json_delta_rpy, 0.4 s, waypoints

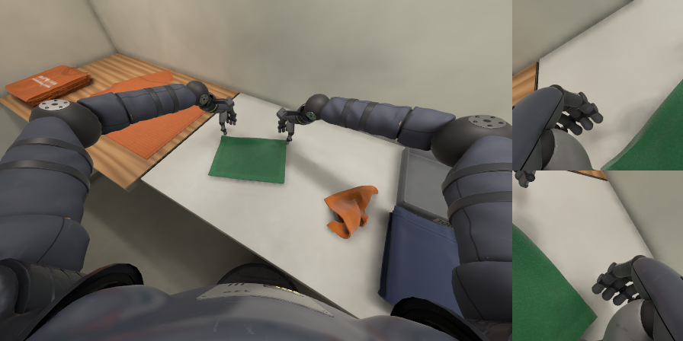R 663 -57 73, -4 10 -99, 93 36 -1, 56, tips 15 11 124, 21 82 125, 4 83 125, -12 83 121, -28 85 109. L 692 181 74, -7 -8 -99, -96 29 4, 56, tips 15 -11 124, 21 -82 125, 4 -82 125, -12 -83 122, -27 -85 110. Base. Head 6 54. Camera 123 7 565, 58 6 -81, 10 -100 0

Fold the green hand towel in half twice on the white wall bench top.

{"right": {"position": {"x": -58.8, "y": -11.1, "z": 7.0}, "rotation": {"roll": -0.4, "pitch": -2.0, "yaw": 23.7}, "thumb": {"thumb_x": 0.1, "thumb_y": 0.0, "thumb_z": 0.0}, "index": {"index_x": -0.1, "index_y": -0.6, "index_z": 0.0}, "middle": {"middle_x": 0.0, "middle_y": -0.6, "middle_z": 0.0}, "ring": {"ring_x": 0.1, "ring_y": -0.6, "ring_z": 0.0}, "little": {"little_x": 0.1, "little_y": 0.0, "little_z": 0.0}}, "left": {"position": {"x": -12.3, "y": -27.3, "z": 5.2}, "rotation": {"roll": 3.8, "pitch": -1.6, "yaw": -25.6}, "thumb": {"thumb_x": 0.2, "thumb_y": -0.3, "thumb_z": 0.0}, "index": {"index_x": 0.0, "index_y": -0.2, "index_z": 0.0}, "middle": {"middle_x": 0.1, "middle_y": 0.7, "middle_z": 0.0}, "ring": {"ring_x": 0.1, "ring_y": 0.6, "ring_z": 0.0}, "little": {"little_x": 0.1, "little_y": 0.0, "little_z": 0.0}}}
